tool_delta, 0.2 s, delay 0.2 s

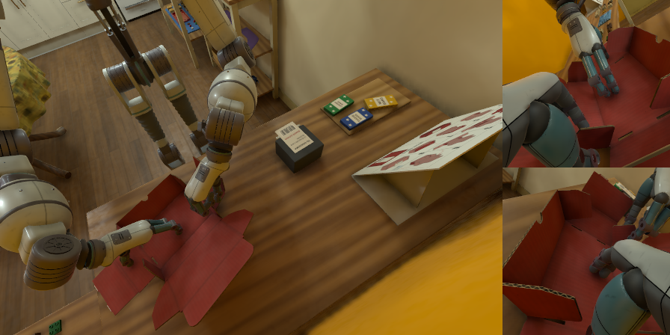R -376 674 154, 4 100 -4, 80 -1 61, 119, tips 21 -22 147, 30 137 148, 7 138 147. L -191 618 255, 3 99 -16, 59 11 80, 16, tips 21 -32 153, 23 -84 155, 9 -54 93. Base. Camera 688, -10 85 52, 99 11 0

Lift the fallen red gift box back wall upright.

R503499525502501500499t500518505i500491503m499497502 L503502507500501500489t500493500i501508500m500500501
